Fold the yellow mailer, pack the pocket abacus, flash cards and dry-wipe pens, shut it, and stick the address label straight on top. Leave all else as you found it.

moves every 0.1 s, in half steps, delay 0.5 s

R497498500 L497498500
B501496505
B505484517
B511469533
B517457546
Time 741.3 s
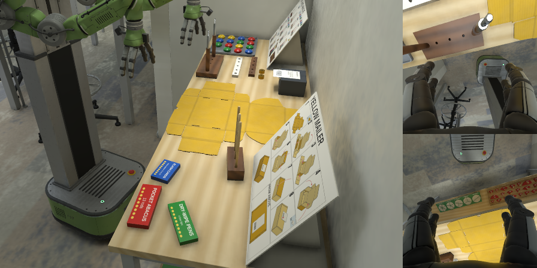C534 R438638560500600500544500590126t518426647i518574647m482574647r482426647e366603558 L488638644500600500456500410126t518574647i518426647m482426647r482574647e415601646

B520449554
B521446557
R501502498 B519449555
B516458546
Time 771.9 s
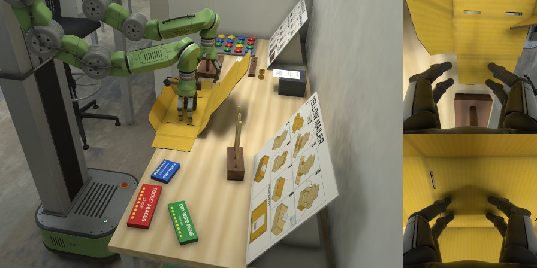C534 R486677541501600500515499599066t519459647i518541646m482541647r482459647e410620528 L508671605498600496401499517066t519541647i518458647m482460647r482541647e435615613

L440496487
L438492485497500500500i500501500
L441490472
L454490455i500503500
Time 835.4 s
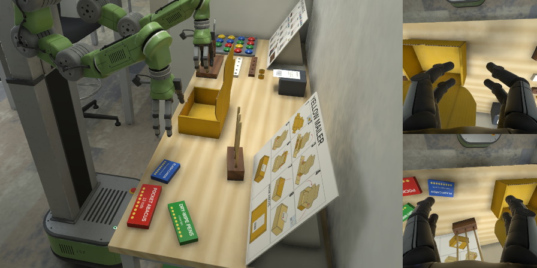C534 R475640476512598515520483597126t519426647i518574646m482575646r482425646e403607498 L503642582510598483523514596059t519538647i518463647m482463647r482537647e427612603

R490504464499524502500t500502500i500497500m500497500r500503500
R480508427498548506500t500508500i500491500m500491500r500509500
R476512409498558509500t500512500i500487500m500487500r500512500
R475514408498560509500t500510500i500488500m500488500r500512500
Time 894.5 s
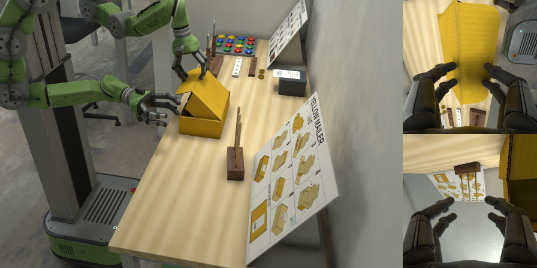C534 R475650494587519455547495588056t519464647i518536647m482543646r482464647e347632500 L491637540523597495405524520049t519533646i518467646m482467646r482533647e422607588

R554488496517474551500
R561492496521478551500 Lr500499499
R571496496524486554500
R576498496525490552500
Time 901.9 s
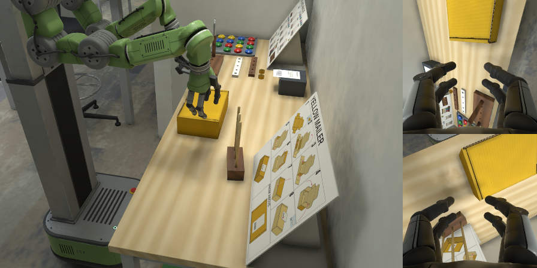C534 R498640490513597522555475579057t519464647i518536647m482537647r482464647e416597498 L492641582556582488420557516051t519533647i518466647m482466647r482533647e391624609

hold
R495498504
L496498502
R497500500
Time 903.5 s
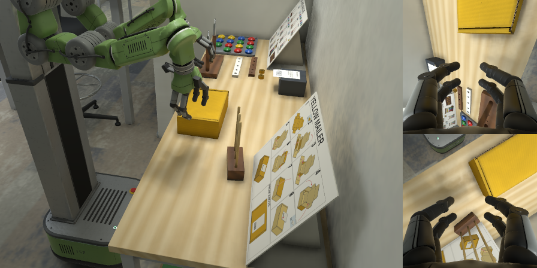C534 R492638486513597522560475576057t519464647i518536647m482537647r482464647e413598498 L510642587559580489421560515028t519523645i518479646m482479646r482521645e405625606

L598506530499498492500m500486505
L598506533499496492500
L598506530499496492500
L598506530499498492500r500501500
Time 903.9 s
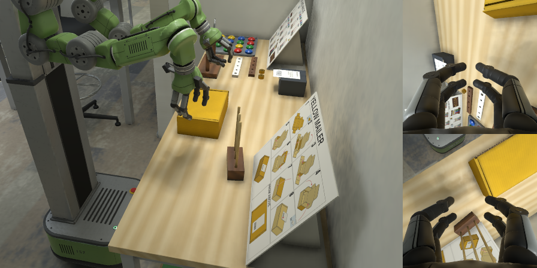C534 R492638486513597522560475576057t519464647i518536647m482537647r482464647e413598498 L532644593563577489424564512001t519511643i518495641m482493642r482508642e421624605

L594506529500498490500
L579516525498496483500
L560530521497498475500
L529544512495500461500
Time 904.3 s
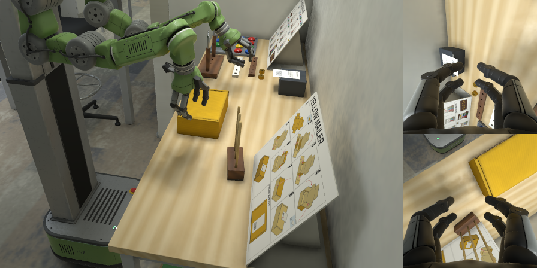C534 R492638486513597522560475576057t519464647i518536647m482537647r482464647e413598498 L553646599566574490427567510026t519521646i518479646m482479646r482520647e437620606

L505552506495500451500
L493558500494500445500
L496550499493500447500
L495534504497498465500
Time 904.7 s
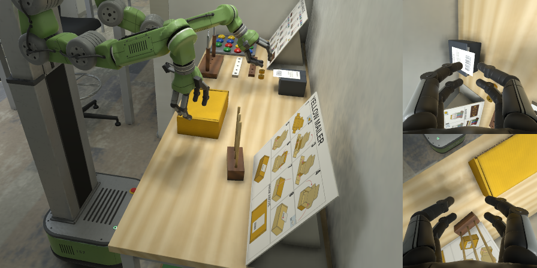C534 R492638486513597522560475576057t519464647i518536647m482537647r482464647e413598498 L571650604574567490434574508026t519521646i518479646m482479646r482521646e447617608

L496514505499496484500
hold
hold
hold
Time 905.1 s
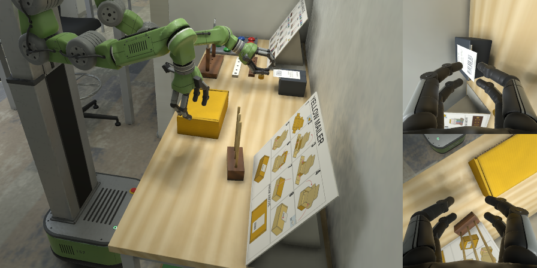C534 R491638486513597522560475576057t519464647i518536647m482537647r482464647e413598498 L572659604590541487459591505026t519521646i518479646m482479647r482521646e438629609

hold
hold
L498498499
R498500499
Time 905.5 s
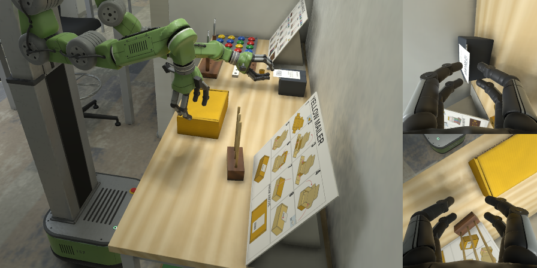C534 R492638486513597522560475576057t519464647i518536647m482537647r482464647e413598498 L572662605594531488469595504026t519521646i518479646m482479647r482521646e437630609

hold
hold
hold
L510498497
L519500495
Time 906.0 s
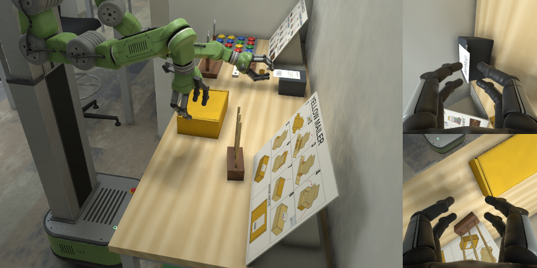C534 R492638486513597522560475576057t519464647i518536647m482537647r482464647e413598498 L572661604594531488469595504026t519521646i518479646m482479647r482521646e437630609

L525500494
L521502496500498500500
L512498497
L501500498
hold
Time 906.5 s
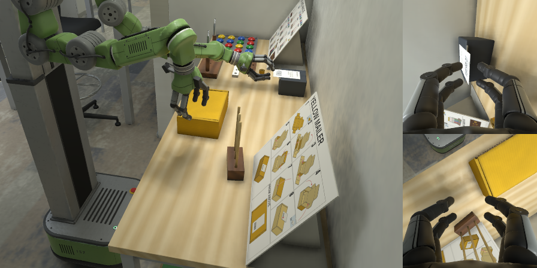C534 R492638486513597522560475576057t519464647i518536647m482537647r482464647e413598498 L575662604594531488470595504026t519521646i518479646m482479647r482521646e439629609

hold
hold
hold
L500500500
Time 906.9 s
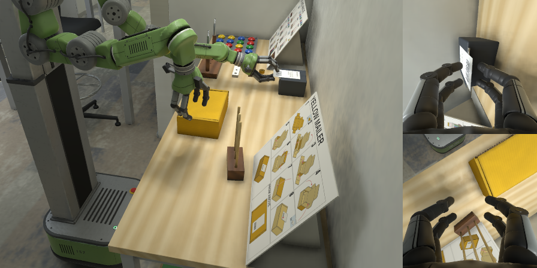C534 R492638486513597522560475576057t519464647i518536647m482537647r482464647e413598498 L578662603595530489470595503026t519521646i518479646m482479647r482521646e442628608

L499500502
R497498500 L499500502
hold
hold
hold
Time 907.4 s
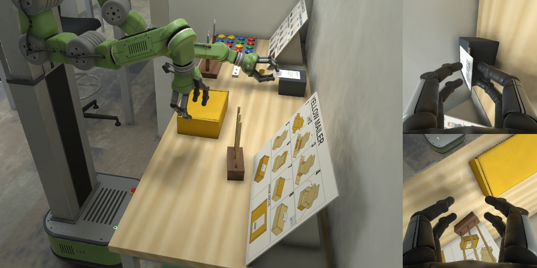C534 R492638486513597522560475576057t519464647i518536647m482537647r482464647e413598498 L578662603595531489470595503026t519521646i518479646m482479647r482521646e443628608

Lt500495500i500504500m500505500r500495500
hold
Lt500495500i500504500m500505500r500495500
Lt500495500i500504500m500505500r500495500
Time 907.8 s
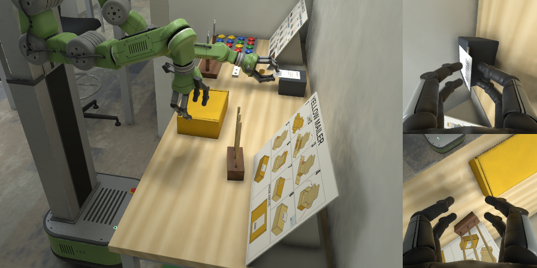C534 R492638486513597522560475576057t519464647i518536647m482537647r482464647e413598498 L578662603595531489470595503026t519521646i518479646m482479647r482521646e443628608

Lt500495500i500504500m500505500r500495500
Lt500495500i500504500m500505500r500495500
Lt500495500i500504500m500505500r500495500
Lt500495500i500504500m500505500r500495500
Lt500495500i500504500m500505500r500495500
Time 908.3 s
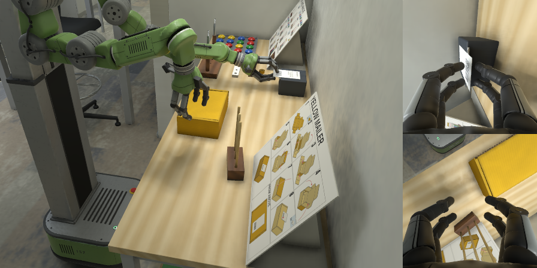C534 R492638486513597522560475576057t519464647i518536647m482537647r482464647e413598498 L578662603595531489470595503015t519515646i518483646m482485647r482515647e443628608

Lt500496500i500504500m500505500r500495500
Li500504500m500500499
Lt500499500i500501500m500502499r500499500
Lt500489494i500515492m500518491r500484491
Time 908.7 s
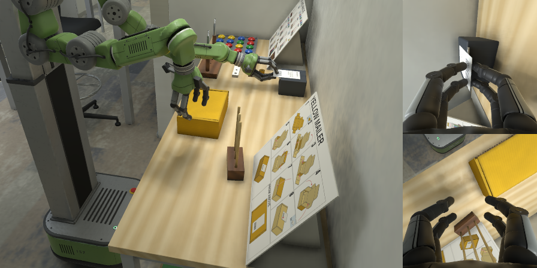C534 R492638486513597522560475576057t519464647i518536647m482537647r482464647e413598498 L578662603595531489470595503004t519508646i518488646m482491647r482509647e443628608

Lt500479487i500529482m500533480r500470480
Lt500472481i500538473m500541470r500462471
L496488499
L494466501i500536475r500464473
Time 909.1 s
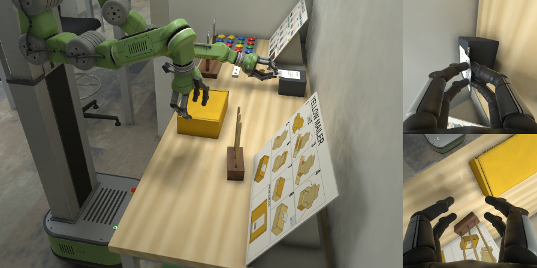C534 R492638486513597522560475576057t519464647i518536647m482537647r482464647e413598498 L578662603595530489470595503000t519506647i518490647m482491647r482506647e443628608

L493440500i500535475m500539471
L496418499
L480424487m500538472
L450450470
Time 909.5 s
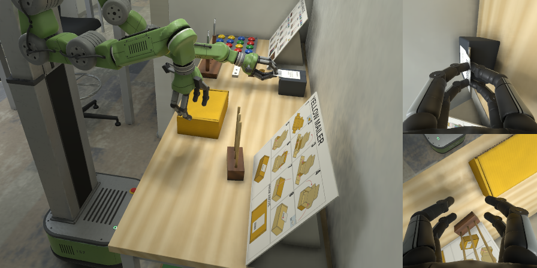C534 R492638486513597522560475576057t519464647i518536647m482537647r482464647e413598498 L578661603595530489470595503000t519503646i518493645m482494646r482504645e443627608

L423478456500500497500
L410492449
L408498449501502496500
L409500451499502494500
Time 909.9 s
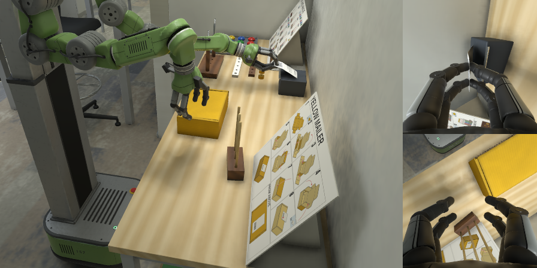C534 R492638486513597522560475576057t519464647i518536647m482537647r482464647e413598498 L575647602595531489469595503000t519503645i518493645m482494646r482504645e440626608

L409502451
L408502449500502497500
L409500448501502496500
L408502449499502494500
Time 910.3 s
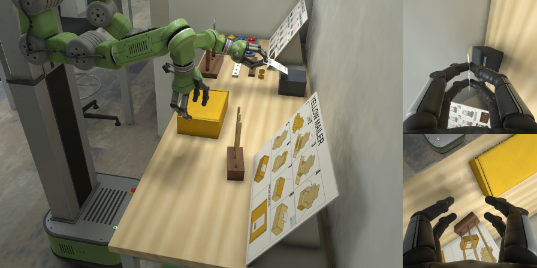C534 R491638486513597522560475576057t519464647i518536647m482537647r482464647e413598498 L559645593595529489471596504000t519503645i518493645m482494646r482504645e423631605

L408502449
L408502449498502496500
L408502449
L409502448499502494500
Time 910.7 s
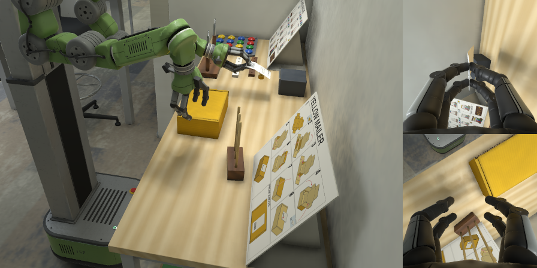C534 R492638486513597522560475576057t519464647i518536647m482537647r482464647e413598498 L538645581596527488474596504000t519503645i518493645m482494646r482504645e405634606

L409504448
L409504448
L411504445500502497500
L420504436499502494500
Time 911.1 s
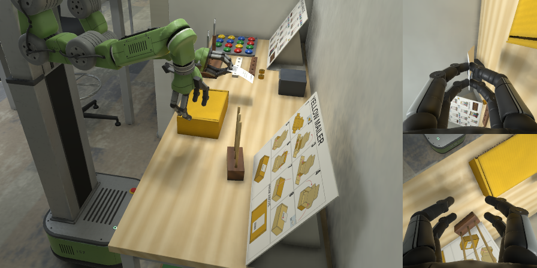C534 R491638486513597522560475576057t519464647i518536647m482537647r482464647e413598498 L519645571596524487476597503000t519503645i518493645m482494646r482504645e390635610

L436504423499502494500
L454508409499500494500
L468512400
L476512396500502497500
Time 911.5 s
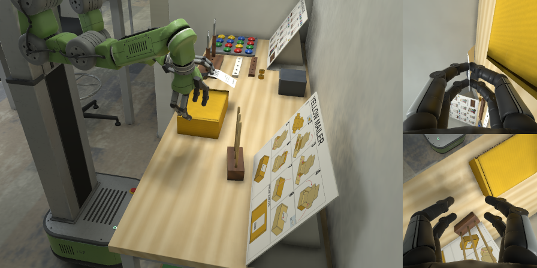C534 R491638486513597522560475576057t519464647i518536647m482537647r482464647e413598498 L503645562597523487478597503000t519503645i518493645m482494646r482504645e383635620

L481508420500502497500
L488502460
L494500491
hold
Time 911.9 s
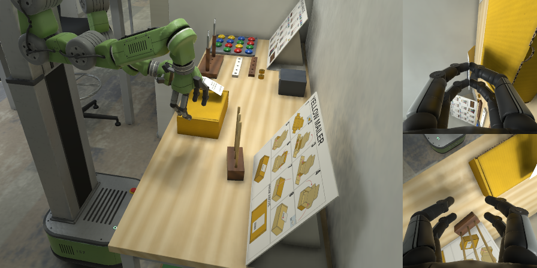C534 R492638486513597522560475576057t519464647i518536647m482537647r482464647e413598498 L492647541597518487482598502000t519503645i518493645m482494646r482504645e391637618

hold
hold
L499514502
L498528503500502503500
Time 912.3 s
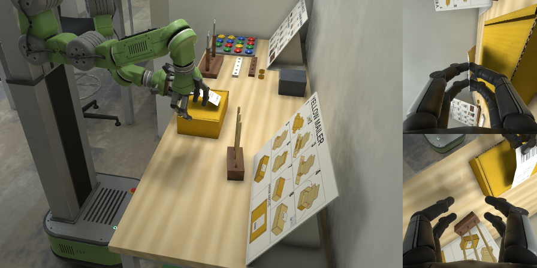C534 R491638486513597522560475576057t519464647i518536647m482537647r482464647e413598498 L490648533598517487483598502000t519503645i518493645m482494646r482504645e396639611

L498530503501502508500
L498522503502500517500
L499512502503500525500
L499506502504500531500
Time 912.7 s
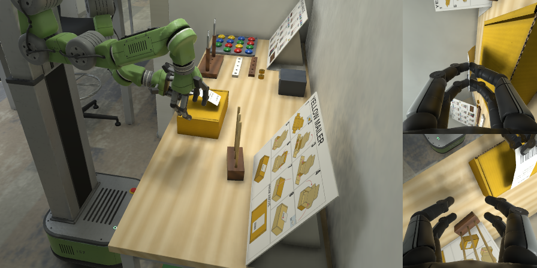C534 R492638486513597522560475576057t519464647i518536647m482537647r482464647e413598498 L490649534597518486483598502000t519503645i518493645m482494646r482504645e396639612

L499502502504500534500
L500502500504500534500
L500504500506500535500
L500504500504500534500
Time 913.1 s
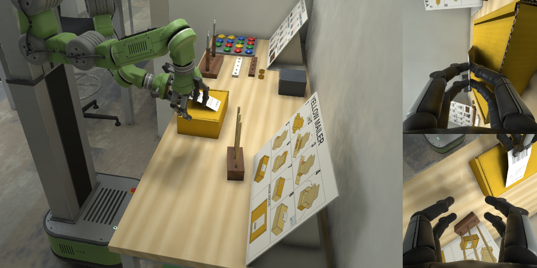C534 R492638486513597522560475576057t519464647i518536647m482537647r482464647e413598498 L490654534595528486472596504000t519503645i518493645m482494646r482504645e396638611

L497500500501500521500
L497498500
hold
hold
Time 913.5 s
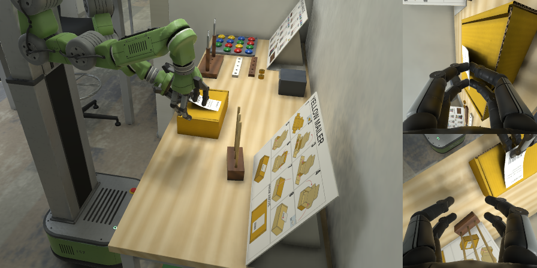C534 R492638486513597522560475576057t519464647i518536647m482537647r482464647e413598498 L490656534584554488447584508000t519503645i518493645m482494646r482504645e398636607

hold
Lt500495497i500518490m500521488r500483491
Lt500499500i500493499m500491500r500499500
Lt500499500m500492500
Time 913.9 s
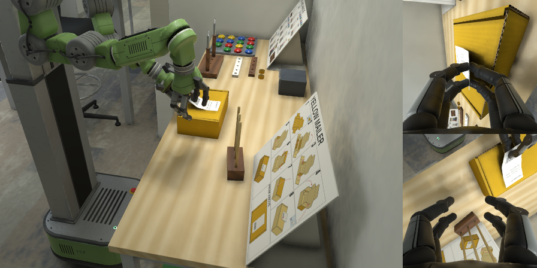C534 R491638486513597522560475576057t519464647i518536647m482537647r482464647e413598498 L490657534580559488442581508000t519503645i518493645m482494646r482504645e399636605

Li500493499m500493499r500499500
Li500492499m500490500r500501500
Li500489502m500488502
Li500487502m500486502
Li500486502m500486502
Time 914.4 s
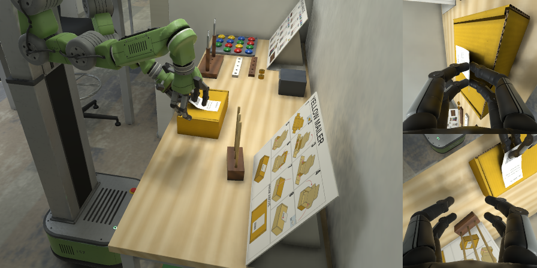C534 R492638486513597522560475576057t519464647i518536647m482537647r482464647e413598498 L490657534580559488442581508000t519503645i518489644m482489646r482503645e399636605

hold
hold
hold
Li500492500m500492500
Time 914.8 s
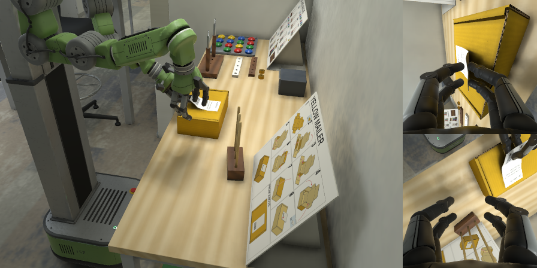C534 R492638486513597522560475576057t519464647i518536647m482537647r482464647e413598498 L490657534580559488442581508011t519503645i518476645m482474647r482504645e399636605

L499500502500500503500
L500498503503500515500m500494499
L503498502504500528500
L504498501504500534500
L504498501505500536500
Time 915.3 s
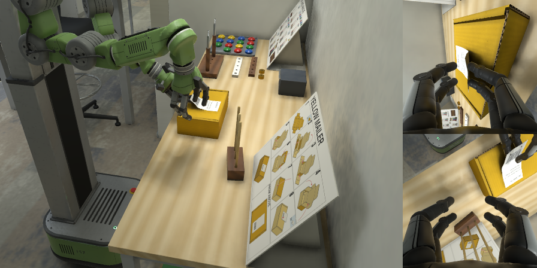C534 R492638486513597522560475576057t519464647i518536647m482537647r482464647e413598498 L490657534580559488442581508018t519503645i518468646m482467648r482504645e399636605

Re501498498 L503496500506500538500e544486456
Re504506498 L503496500506500538500
L503498500505500536500
L504498501505500536500
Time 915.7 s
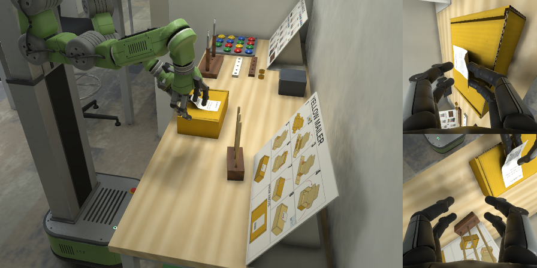C534 R491638486513597522560475576057t519464647i518536647m482537647r482464647e413598498 L490657534572569489432572510025t519503645i518461646m482460647r482504645e403634600

L503500502505500536500
L504500501505500536500
L504500501505500539500
L504500501505500539500
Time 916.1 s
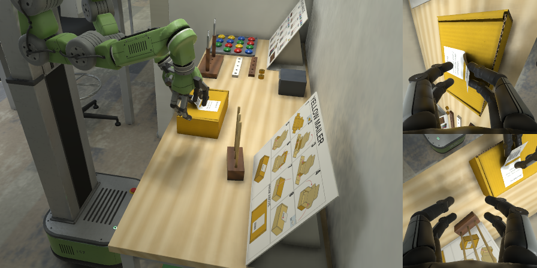C534 R492638486513597522560475576057t519464647i518536647m482537647r482464647e413598498 L490657534548587493414549513025t519503645i518461646m482460647r482503645e412630592

L504502501505498536500
L504504501506498535500
L503504502505500536500
L503504502504500534500e553460480
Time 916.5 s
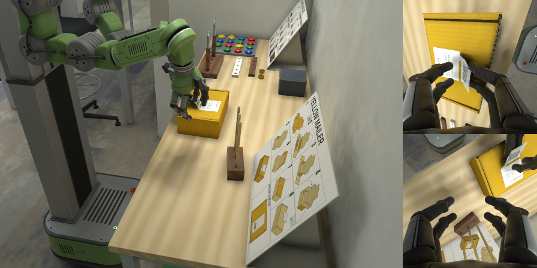C534 R491638486513597522560475576057t519464647i518536647m482537647r482464647e413598498 L491657534524597496404524515025t519502645i518461646m482460647r482504645e422622585

L502504501501500521500
L499504502501500508500
Lm500499502
hold
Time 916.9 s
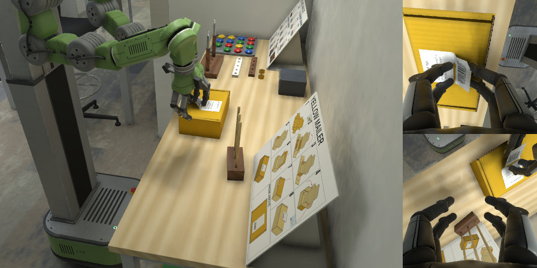C534 R492638486513597522560475576057t519464647i518536647m482537647r482464647e413598498 L491658534497600501401497515026t519503646i518461646m482460647r482504645e433612580

hold
Lm500498502
Lt500511501m500497502r500510501
Lt500514501m500496501r500508500
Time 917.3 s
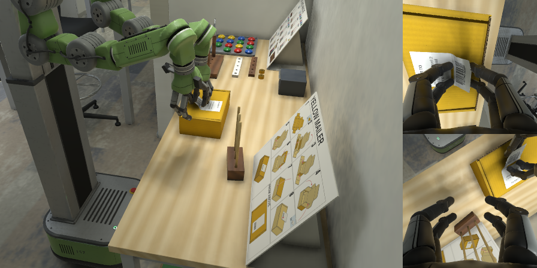C534 R491638486513597522560475576057t519464647i518536647m482537647r482464647e413599498 L491658534488599502402488515026t519503646i518461646m482460646r482504645e437609578

Lt500512498m500494500r500509500
Lt500511498m500488500r500510501
Lt500517500m500486499r500511501
Lt500518502m500485499r500512501
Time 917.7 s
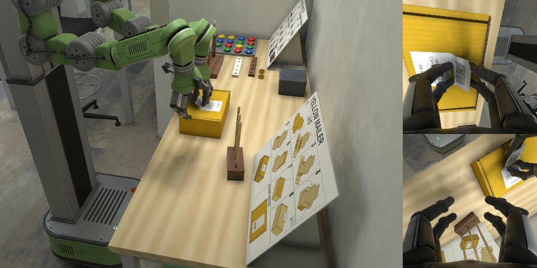C534 R491638486513597522560475576057t519464647i518536647m482537647r482464647e413598498 L491658534489599502402489515025t519503645i518461646m482461648r482504645e437609578

Lt500512503m500484499r500512501
Lt500504502m500486500r500512500
Lm500490501r500512500
Lm500495502
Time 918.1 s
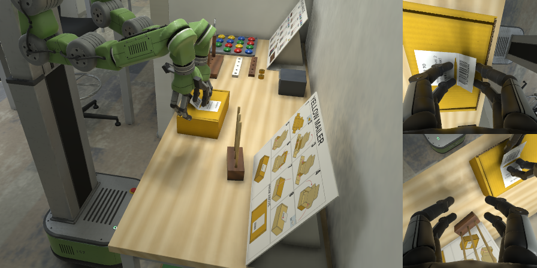C534 R491638486513597522560475576057t519464647i518536647m482537647r482464647e413598498 L491658534489599502402489515041t519518644i518461646m482463647r482517646e437609578

Lm500499502
L498508503m500502503
Lm500505502
L496506502t500496500i500503501m500501499r500497500
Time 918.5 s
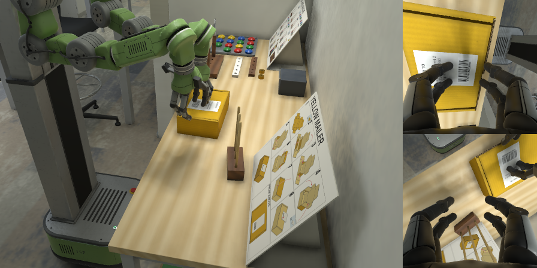C534 R491638486513597522560475576057t519464647i518536647m482537647r482464647e413598498 L491658534489599502402489515055t519533647i518461646m482456646r482533647e437609578

L495494504i500508501m500506499r500495500
L496482502i500510501m500511499r500495500
L507480500499502494500t500499499i500505500m500512499r500495500
L515490497497506488500i500504500m500505500r500495500
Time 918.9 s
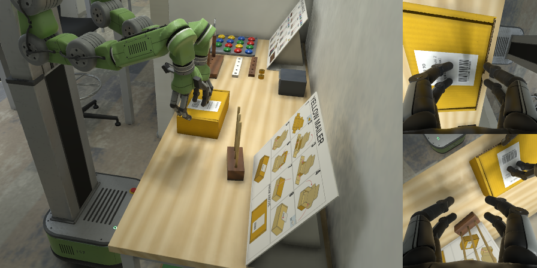C534 R491638486513597522560475576057t519464647i518536647m482537647r482464647e413598498 L492657534489599502402489515055t519532647i518461646m482458648r482537647e437609578

L518498496497508485500t500499499m500501499r500498499
L520502497497508485500t499500500m500502500r500498500
L513518500499506489500m500503500
L503534500t500501500
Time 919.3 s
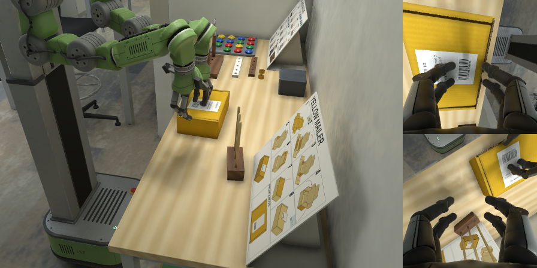C534 R492638486513597522560475576057t519464647i518536647m482537647r482464647e413598498 L492655534489599502402488515044t519529647i518469647m482465647r482533647e437608578

L499526502
hold
L496496502
L499484502m500499500
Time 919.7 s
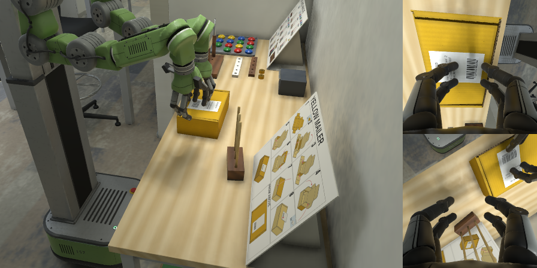C534 R491638486513597522560475576057t519464647i518536647m482537647r482464647e413598498 L496656533499600500402499520041t518528646i518471647m482470647r482529647e437612578

L516484499
L531492496
L522510497
L507520500
